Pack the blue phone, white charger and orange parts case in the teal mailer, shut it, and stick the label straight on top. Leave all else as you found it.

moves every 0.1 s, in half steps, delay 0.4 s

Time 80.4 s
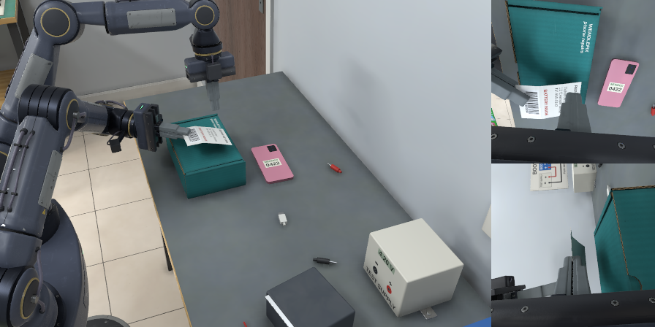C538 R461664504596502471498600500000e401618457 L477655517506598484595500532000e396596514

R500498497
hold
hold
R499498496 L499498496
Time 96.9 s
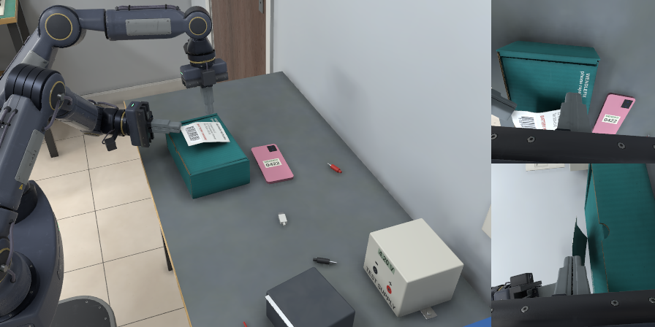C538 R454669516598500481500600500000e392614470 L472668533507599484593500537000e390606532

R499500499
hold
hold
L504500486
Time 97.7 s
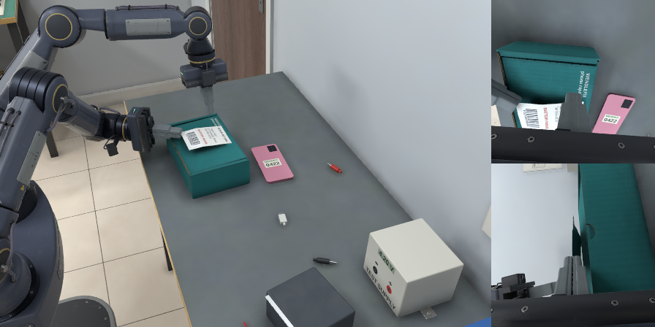C538 R454672516598500481500600500000e392616472 L472668533507599484593500537000e390606532

L515514454
L512520462
L507524475
L504524486
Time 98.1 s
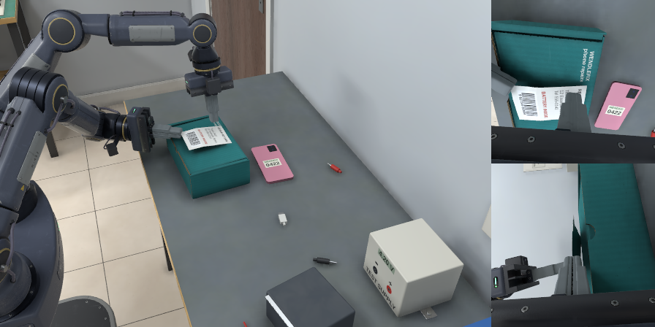C538 R454672516598500481500600500000e392616472 L476669523506599484593500537000e393607528

L502522493
L499518496
L499512499
L499510499
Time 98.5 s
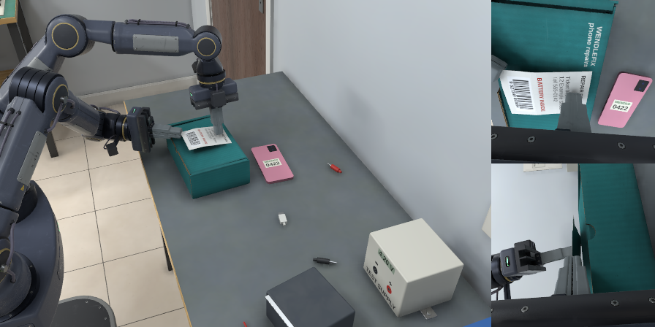C538 R454672516598500481500600500000e392616472 L478674516506599484593500537000e396609525

L499508499499500501500
hold
hold
R500496497
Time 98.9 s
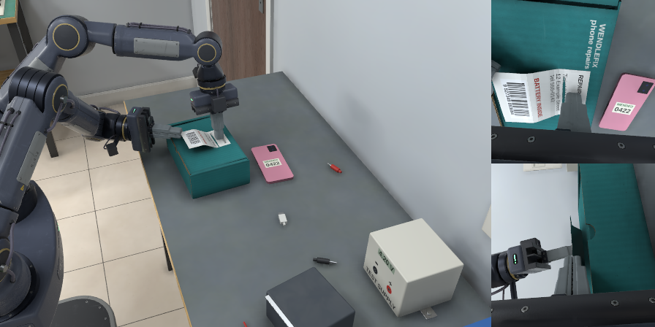C538 R454672516598500481500600500000e392616472 L478677516507598484593499537000e396609525

R503492497
R503490497
R503492497501502499515
hold
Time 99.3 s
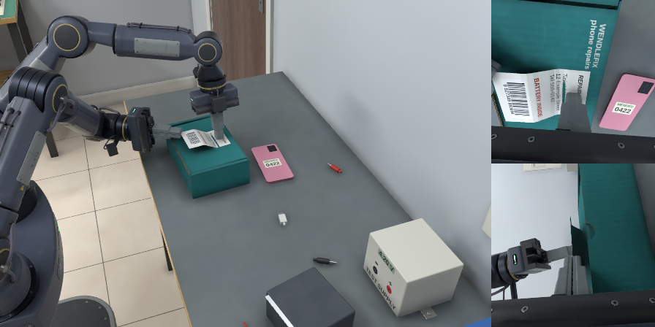C538 R454672516598500481499600500000e392616472 L478677516506598483593500537000e397610525

hold
R499498496499500499500
hold
hold
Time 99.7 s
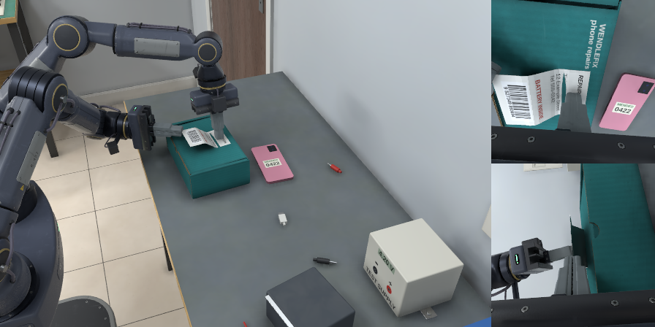C538 R455671517598500481500600500000e392616472 L478677516507598483593500537000e397610525

R499498499
R492498497
R483498496
R476498497
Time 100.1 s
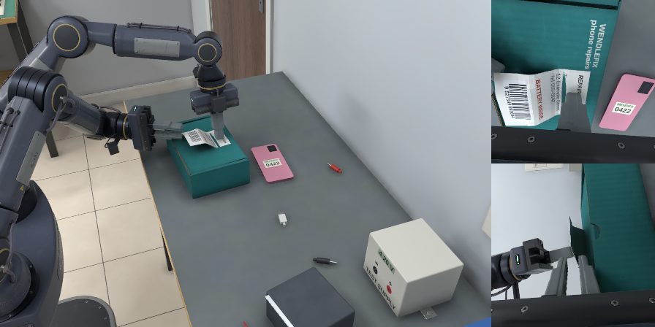C538 R455671516598500481500600500015e392616472 L478677516507598484593500537000e397610525

R472498496
R468500494
R468500494
R472498496
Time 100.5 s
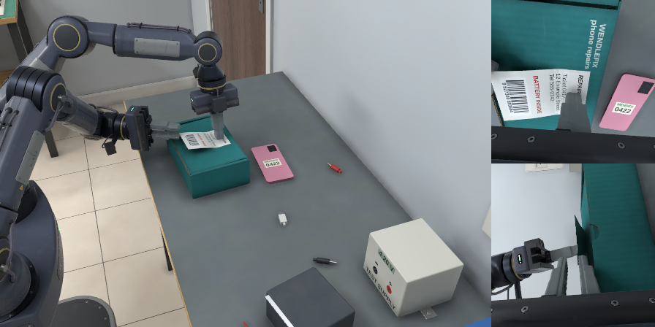C538 R453671516598500481500600500015e392616472 L478677516506598484593500537000e397610525

R478498496
R486500496
hold
R500498497
